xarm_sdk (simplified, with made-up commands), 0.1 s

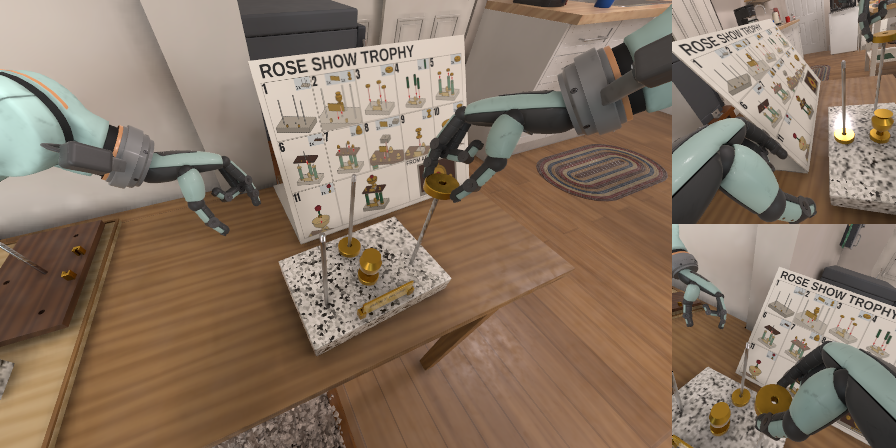R 544 -122 199, -22 44 -87, 89 45 0, 21, tips 13 15 105, 13 59 106, 5 38 55. L 561 133 130, -23 -44 -87, -88 48 -1, 33, tips 12 -8 104, 12 -70 106, 6 -37 62. Base. Head 0 21. Camera 317 0 371, 68 0 -74, 0 -100 0
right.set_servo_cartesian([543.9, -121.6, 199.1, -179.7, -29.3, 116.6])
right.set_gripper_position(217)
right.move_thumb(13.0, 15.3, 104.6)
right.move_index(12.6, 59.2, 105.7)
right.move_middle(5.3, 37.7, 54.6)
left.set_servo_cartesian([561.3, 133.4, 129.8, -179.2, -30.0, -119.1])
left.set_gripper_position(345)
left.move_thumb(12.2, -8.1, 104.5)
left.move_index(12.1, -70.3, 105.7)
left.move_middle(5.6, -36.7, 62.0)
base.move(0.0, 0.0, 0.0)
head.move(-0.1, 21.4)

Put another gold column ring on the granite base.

right.set_servo_cartesian([544.0, -121.5, 194.5, -179.8, -29.4, 116.5])
right.set_gripper_position(56)
right.move_thumb(13.7, 22.4, 103.6)
right.move_index(13.5, 51.8, 104.5)
right.move_middle(5.4, 37.7, 54.7)
left.set_servo_cartesian([561.2, 133.7, 129.8, -179.2, -30.0, -119.1])
left.set_gripper_position(347)
left.move_thumb(12.3, -8.2, 104.5)
left.move_index(12.2, -70.5, 105.8)
left.move_middle(5.6, -36.7, 61.6)
